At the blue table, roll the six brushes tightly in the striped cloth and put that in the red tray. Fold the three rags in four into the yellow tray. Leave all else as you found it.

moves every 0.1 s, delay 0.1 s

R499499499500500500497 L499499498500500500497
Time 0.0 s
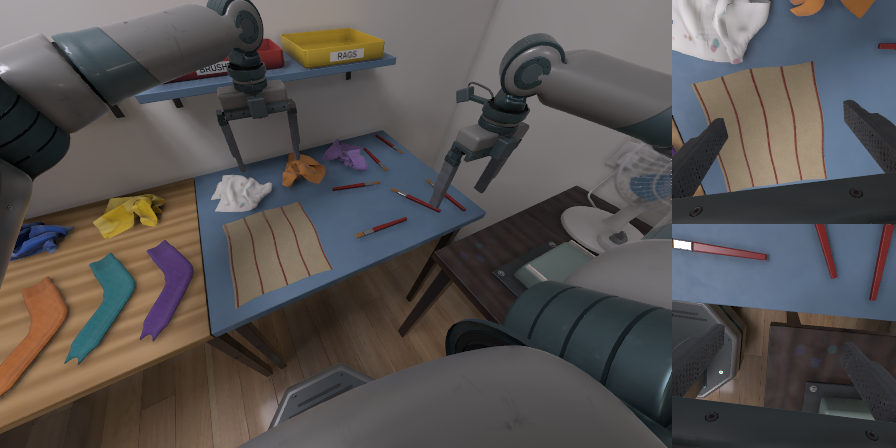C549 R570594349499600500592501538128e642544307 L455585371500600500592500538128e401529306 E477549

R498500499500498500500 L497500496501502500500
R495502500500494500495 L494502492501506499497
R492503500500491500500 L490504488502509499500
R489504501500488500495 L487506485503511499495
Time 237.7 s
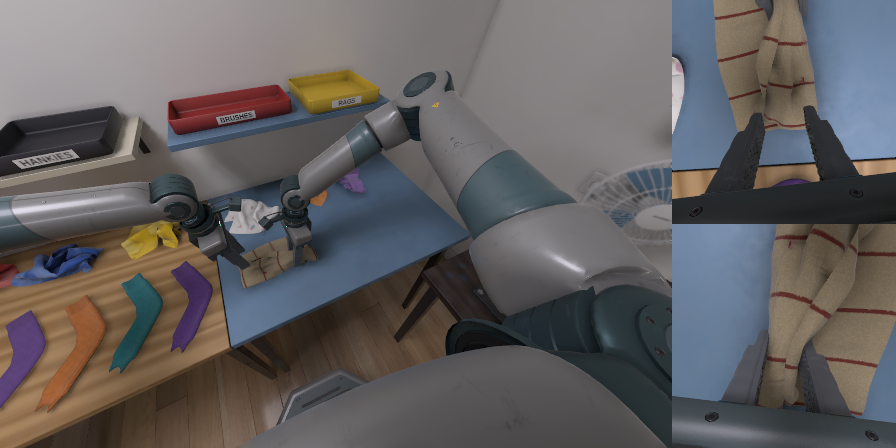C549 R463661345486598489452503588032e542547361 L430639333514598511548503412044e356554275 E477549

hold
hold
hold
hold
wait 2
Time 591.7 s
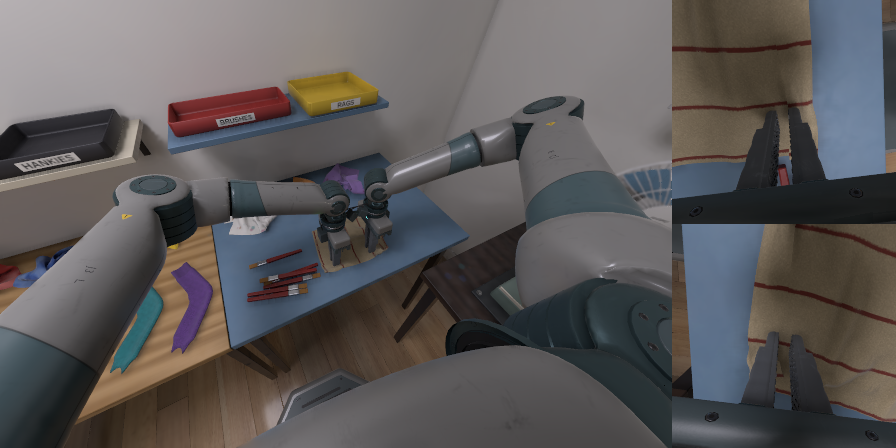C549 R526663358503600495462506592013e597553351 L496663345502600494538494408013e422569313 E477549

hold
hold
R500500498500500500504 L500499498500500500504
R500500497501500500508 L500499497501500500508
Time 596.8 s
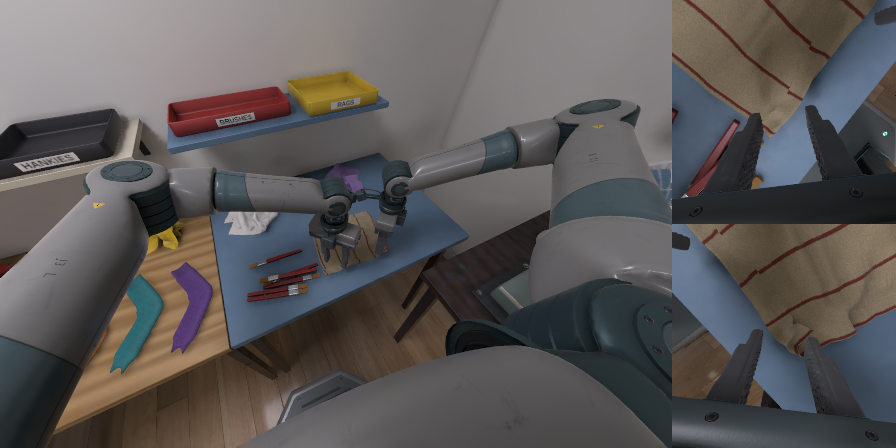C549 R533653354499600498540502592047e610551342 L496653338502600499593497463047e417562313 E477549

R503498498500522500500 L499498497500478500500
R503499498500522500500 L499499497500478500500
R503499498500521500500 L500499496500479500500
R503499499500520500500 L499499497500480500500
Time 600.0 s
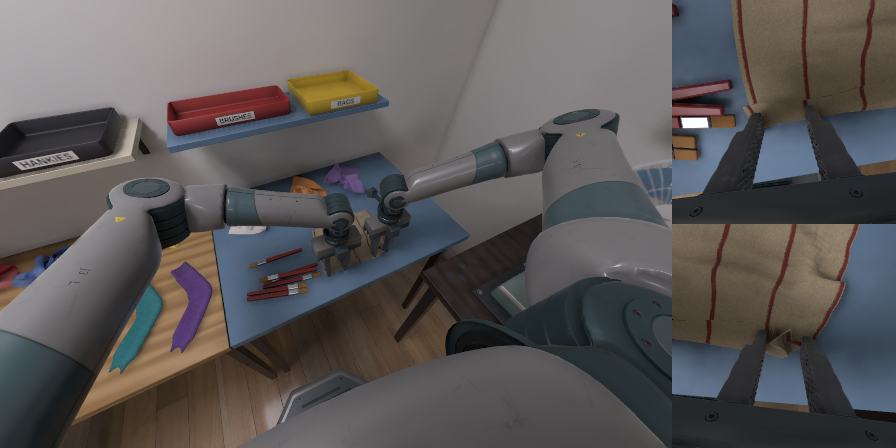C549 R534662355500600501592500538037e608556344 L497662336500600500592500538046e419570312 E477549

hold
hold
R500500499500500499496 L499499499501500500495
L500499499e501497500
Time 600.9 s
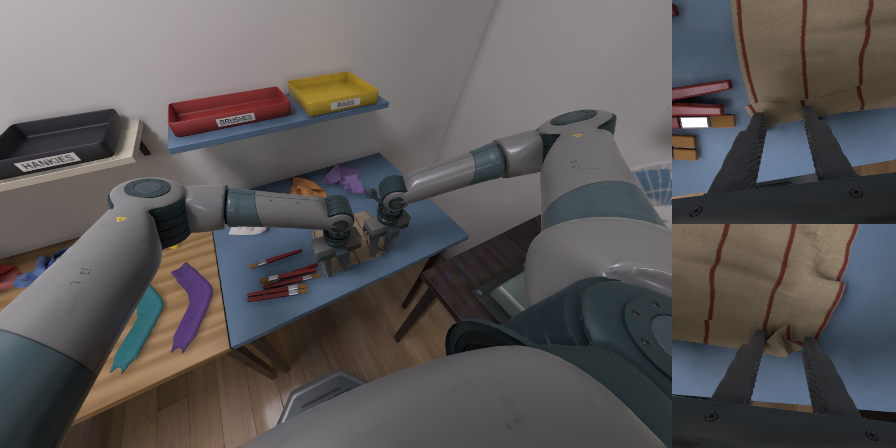C549 R534663355500600500592500538042e608556344 L497663336500600500592500538041e419570312 E477549

hold
hold
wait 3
R500500499500500500496 L500499500500500500495
hold
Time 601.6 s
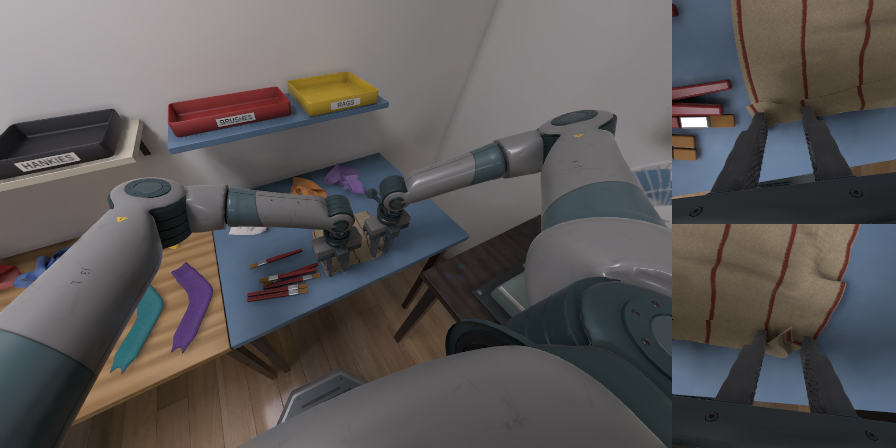C549 R534663355500600501592500539038e608556344 L497663336500600500592500538038e419570312 E477549

hold
hold
R499501498500500499495 L500500499500500500496
hold
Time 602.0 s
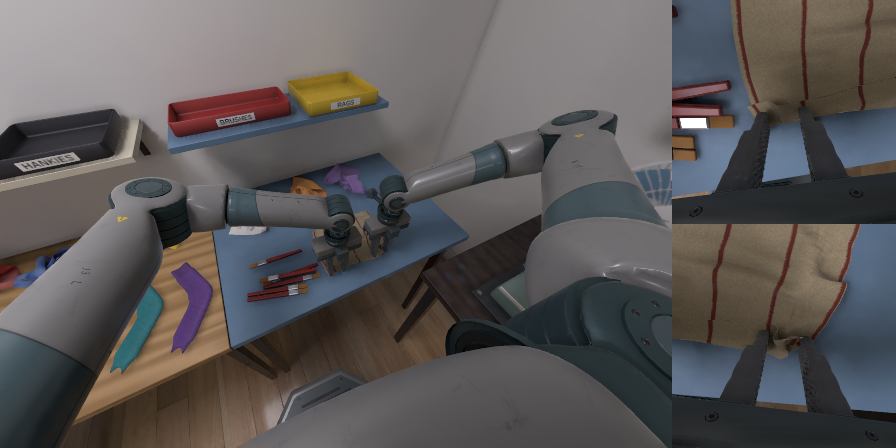C549 R534663355499600500592500539034e608556344 L497663336500600500592500538033e420570312 E477549

hold
hold
R500501498500500500497 L500499499500500499496
hold
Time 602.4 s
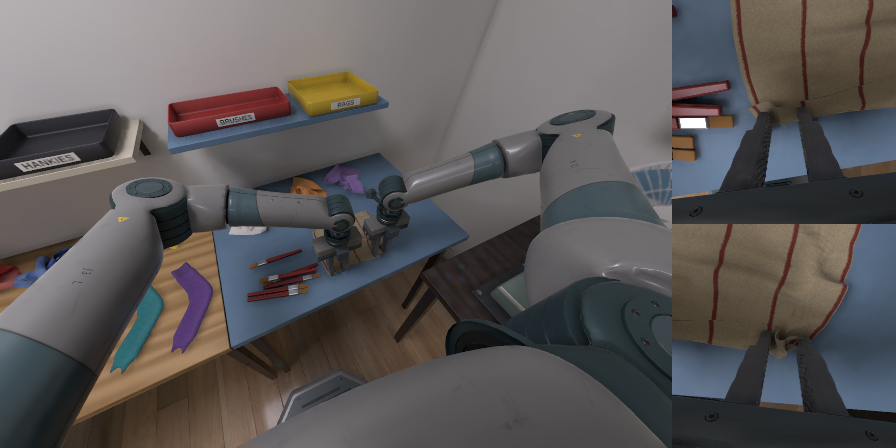C549 R533663355500600501592500538029e608556344 L497663336500600500592500538029e420570312 E477549

hold
hold
R500500498500500500495 L500500499500500500496
hold
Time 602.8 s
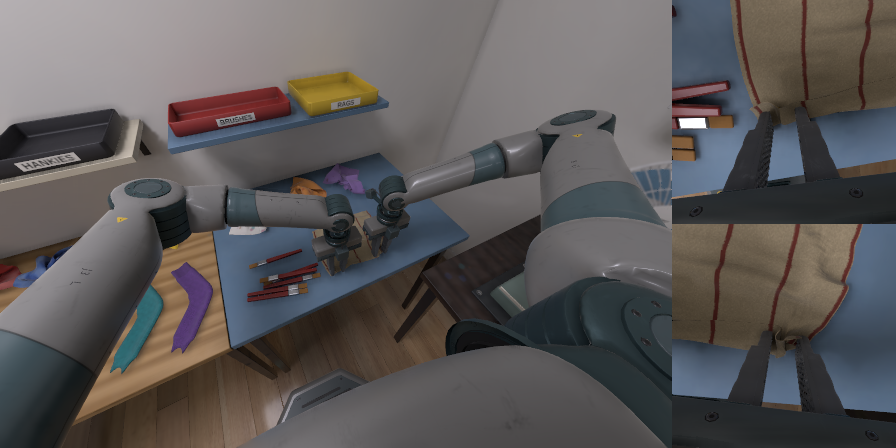C549 R533663354500600501592500538026e608557344 L497663336500600500592500538025e419570312 E477549

hold
L500499499
R500501499500500499496 L500499499500500500496
hold
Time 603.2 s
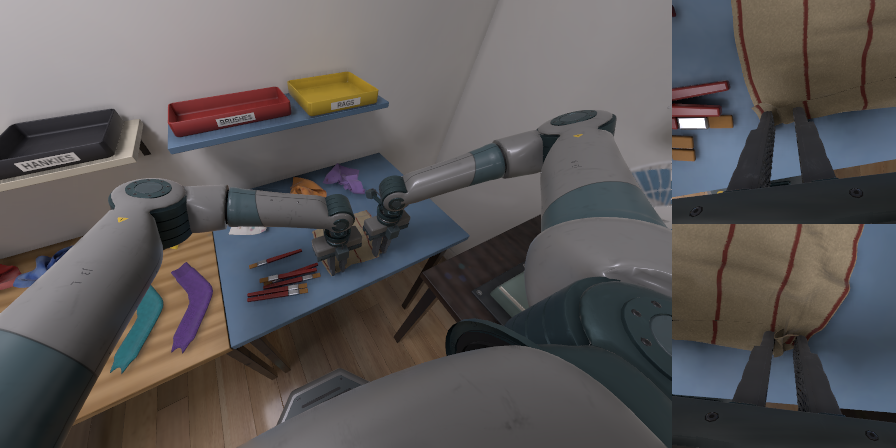C549 R533663354500600501592500538018e608557344 L497663336500600500592500538017e420570312 E477549

hold
hold
R500500498500500500495 L500500500500500500496
hold
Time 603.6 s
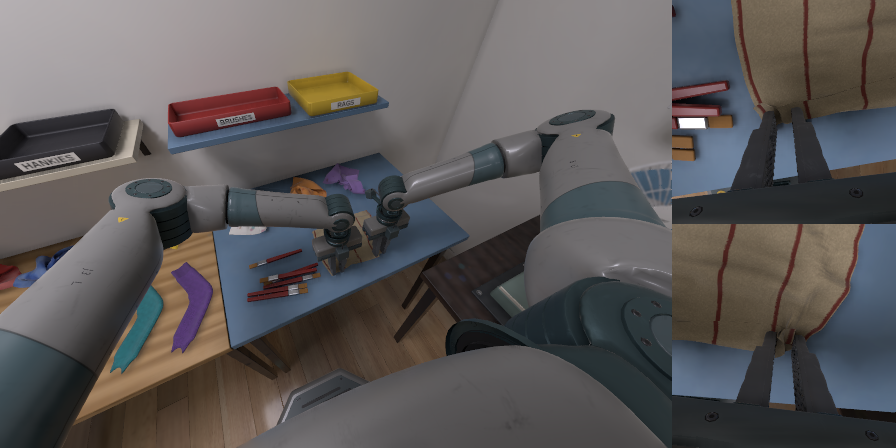C549 R533663354500600501592500538014e607557344 L497663336500600500592500538013e420570312 E477549

L501499499
hold
R499501498500500500493 L500499499501500500493
R499501498500500500493 L500499499501500500493
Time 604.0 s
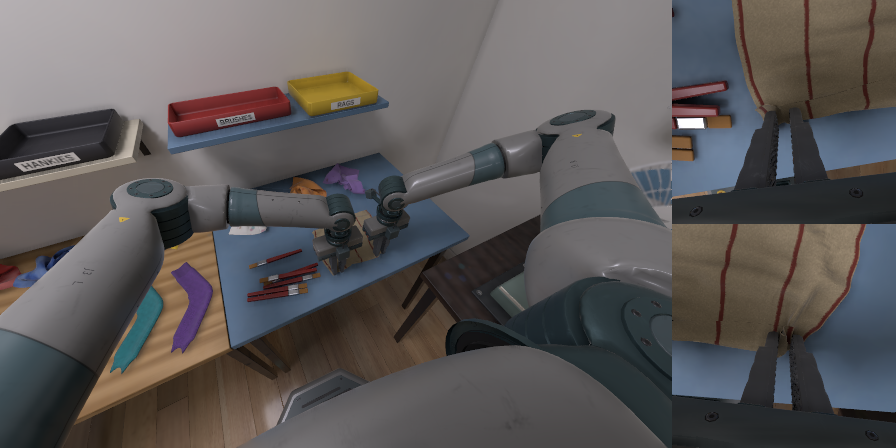C549 R533663354500600501592500538005e608557344 L498663337500600500592500538003e420570312 E477549

R499501498500500500495 L500499499500500500495
hold
hold
hold
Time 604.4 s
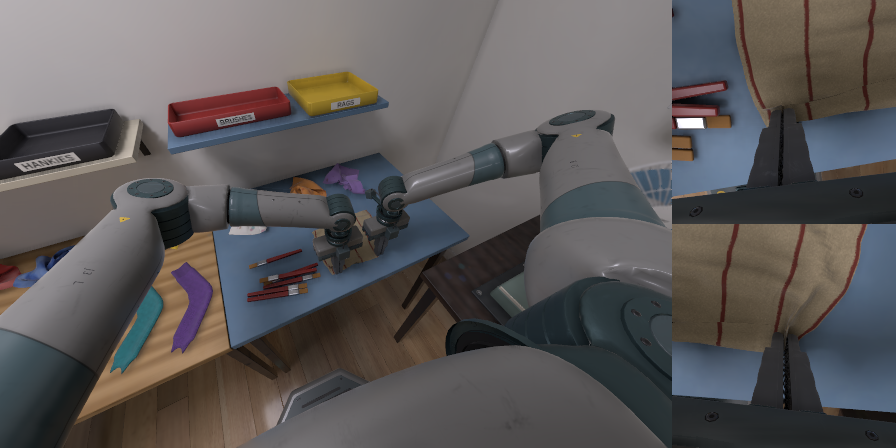C549 R533663354500600501592500538003e607557344 L498663337500600500592500538001e420570312 E477549

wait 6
R500497499499499501500 L499496501501499499500
R499493499499498501500 L499492502501498498500
R499488500499497502500 L499487504501497498500
R499483501499497502500 L499484504501497498500
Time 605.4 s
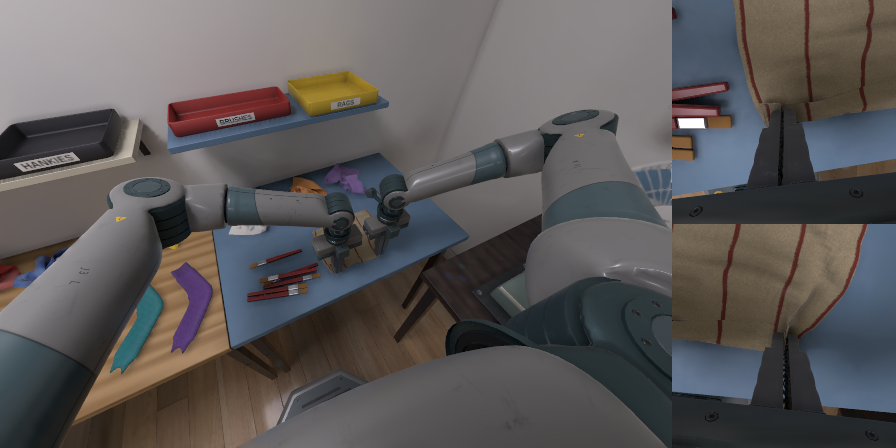C549 R533662354499600500592501540003e608556344 L498662337501600500592499540001e419570312 E477549

R498478503499498502500 L498478507501498498500
R497472507499499502500 L497473510501499498500
R495465512499500502500 L495465514501500498500
R494459518 L493460518501500498500e493476501
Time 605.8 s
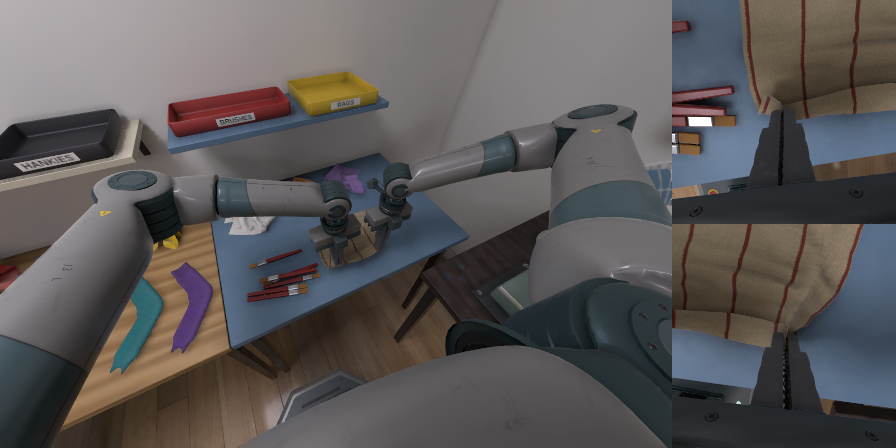C549 R532654356496600499591504542003e611553342 L497654340504600502591496542001e417566312 E477549

R492454522499500501500 L492454521501500498500e494473501
R492452524 L492453523e497473501
R491453525500500501500 L492453524e499474501
R491455525e497490502 L491455524e500476500
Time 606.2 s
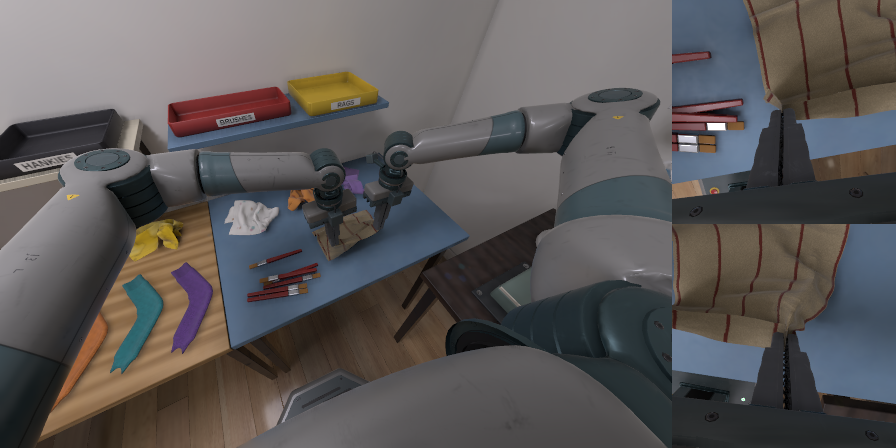C549 R530638365494600498591506542003e611547342 L495638349506600502591494542001e414557312 E477549

R491457526e490483505 L491458525501500499500e502478501
R490459526e487482507 L491460526501500500500
R489460528501500500500e484481508 L490461528
R488461530502500501500e483484508 L489461530502500501500
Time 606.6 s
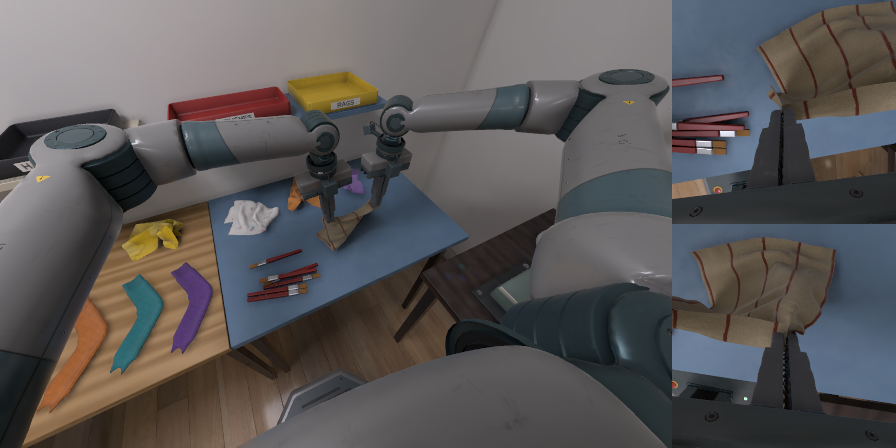C549 R527623374493600498591507542003e608541343 L491623358506600503591493542001e414548312 E477549

R489462531e484484507 L489461531
R489462531503500501500 L489462531503500501500
R489465529 L489465530503500501500
R490468527503500500500 L489469527503500501500
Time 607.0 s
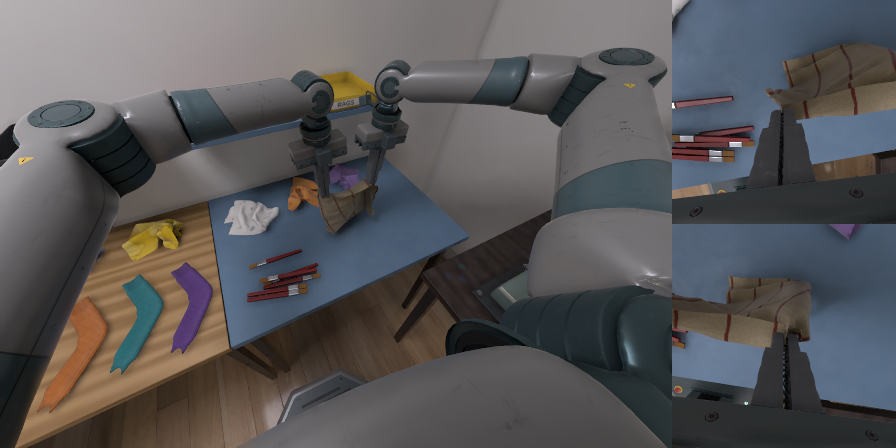C549 R523609386492600500591507542003e603535345 L488609370505600505591493541001e417541312 E477549

R491475522 L492474522
R493480517502500501500 L493480516
R496487510 L496487510
hold
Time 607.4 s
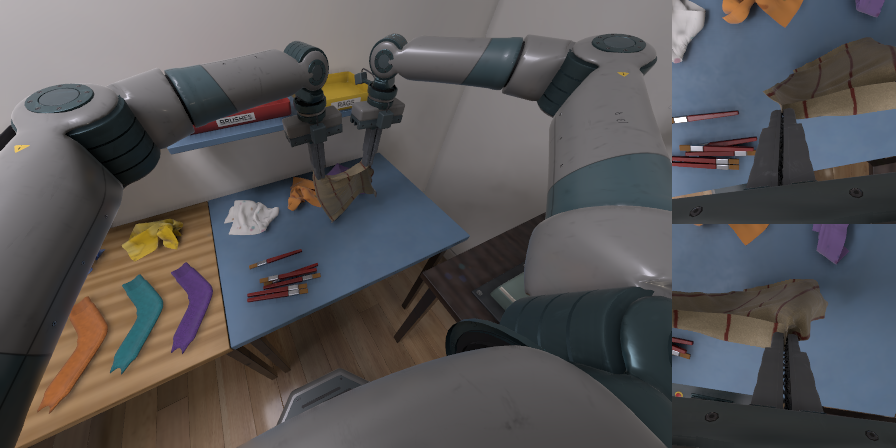C549 R520600394492600502590507542003e598531347 L485600378505600507591493541001e422536312 E477549

hold
L499499498501500500500
hold
hold
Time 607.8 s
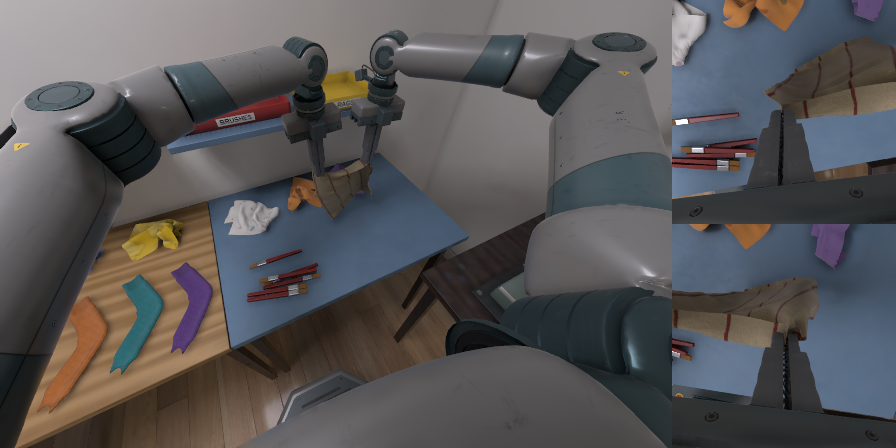C549 R520600395491600502590507542003e597531347 L485600379505600507591493541001e422536312 E477549

hold
hold
L500499498
hold
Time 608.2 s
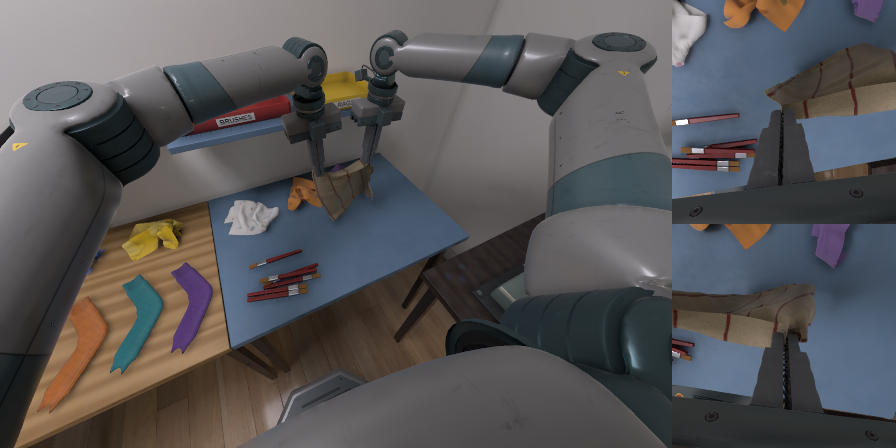C549 R520600395491600502590507542003e597531347 L485600379505600507591493541001e422536312 E477549

hold
hold
hold
hold
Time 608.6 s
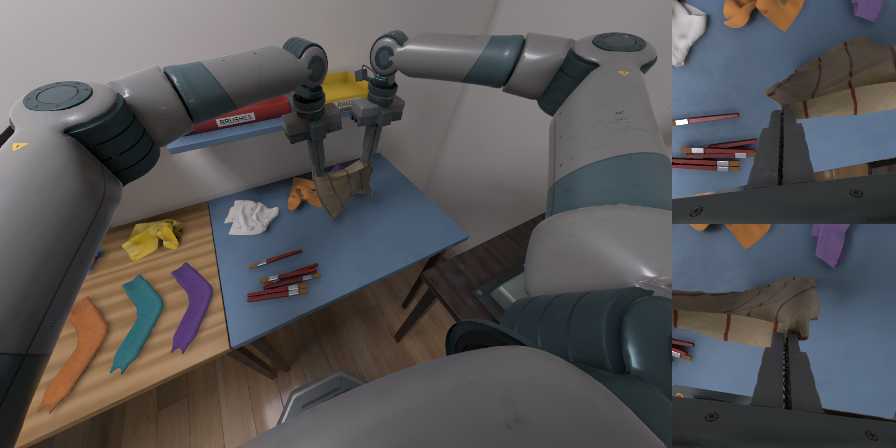C549 R520600395491600502590507542003e597531347 L485600379505600507591493541001e422536312 E477549

hold
hold
hold
hold
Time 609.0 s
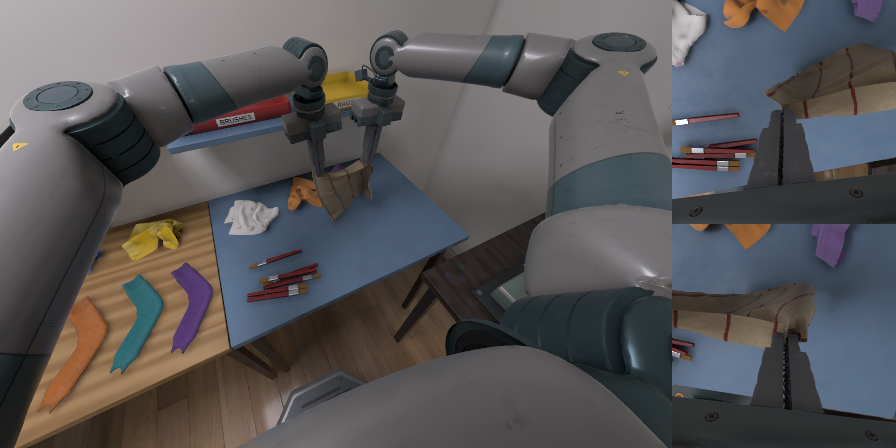C549 R520600395491600502590507542003e597531347 L485600379505600507591493541001e422536312 E477549

hold
hold
hold
hold
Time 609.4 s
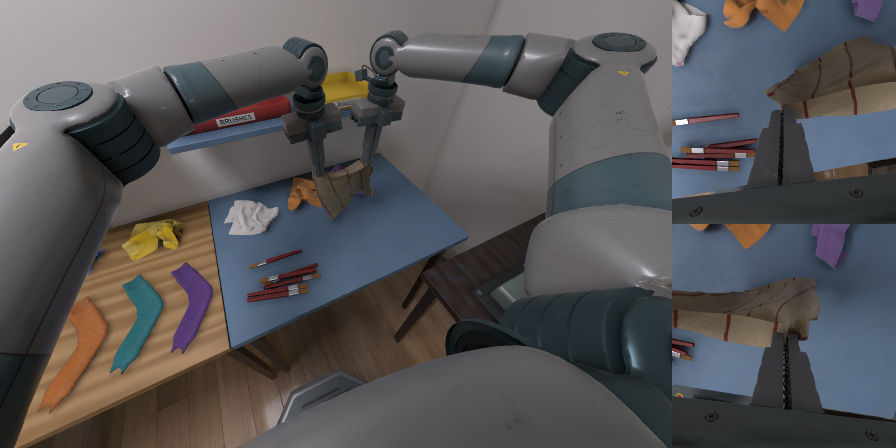C549 R520600395491600502590507542003e597531347 L485600379505600507591493541001e422536312 E477549

hold
hold
hold
hold
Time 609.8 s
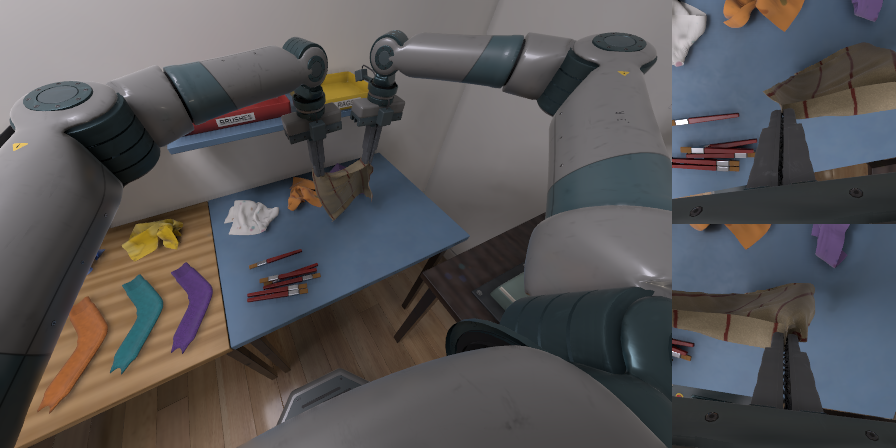C549 R520600395491600502590507542003e597531347 L485600379505600507591493541001e422536312 E477549

hold
hold
hold
hold
